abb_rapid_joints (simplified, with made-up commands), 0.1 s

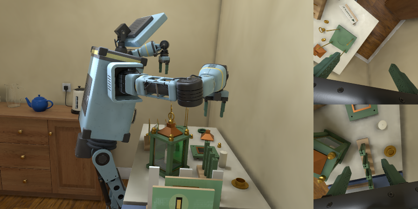R joints 103 69 -80 109 94 -101 -26, 414 -378 322, -1 0 -100, 92 -40 0, 68. L joints 125 58 -90 86 -79 110 -150, 468 397 447, 0 0 -100, 0 100 0, 110. Torso joints 502. Base. Camera -264 -1280 622, 37 90 -24, 93 -37 5
T_ROB_R: MoveAbsJ [102.9,68.8,-80.2,109.1,94.2,-100.7,-25.8], v10, fine, tool0;
T_ROB_R: g_MoveTo 68.2;
T_ROB_L: MoveAbsJ [124.6,57.6,-90.1,86.0,-78.5,109.9,-149.5], v10, fine, tool0;
T_ROB_L: g_MoveTo 110.0;
Set_torso [501.6];
Set_base [0.0,0.0,0.0];

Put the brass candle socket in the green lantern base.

T_ROB_R: MoveAbsJ [98.4,69.4,-81.6,104.3,90.2,-95.8,-31.7], v300, fine, tool0;
T_ROB_L: MoveAbsJ [124.6,57.5,-90.1,86.0,-78.5,109.9,-149.6], v10, fine, tool0;
Set_base [-0.2,0.0,0.0];
